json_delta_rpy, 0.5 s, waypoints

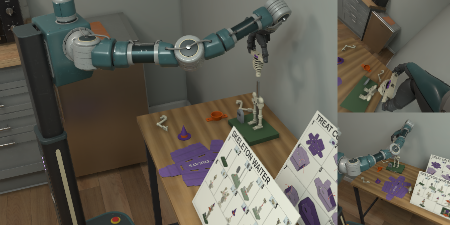R 645 -331 1147, 2 -2 -100, 14 99 -1, 84, tips 15 -4 124, 24 95 125, 6 96 125, -10 43 56, -22 42 51. Base. Camera -353 -1643 1903, 36 78 -51, 88 -47 -8

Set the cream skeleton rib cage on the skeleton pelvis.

{"arm": {"position": {"x": -0.3, "y": 0.2, "z": -10.8}, "rotation": {"roll": 0.0, "pitch": 0.3, "yaw": 0.3}, "grip": 0.73, "thumb": {"thumb_x": 0.5, "thumb_y": 30.4, "thumb_z": 0.6}, "index": {"index_x": -1.5, "index_y": -17.6, "index_z": 0.9}, "middle": {"middle_x": 0.3, "middle_y": -15.7, "middle_z": -1.1}, "ring": {"ring_x": -0.3, "ring_y": -0.5, "ring_z": -0.2}, "little": {"little_x": 0.3, "little_y": 0.0, "little_z": -0.1}}, "base": {"forward": 0.0, "left": -0.1, "turn_left": 0.0}}
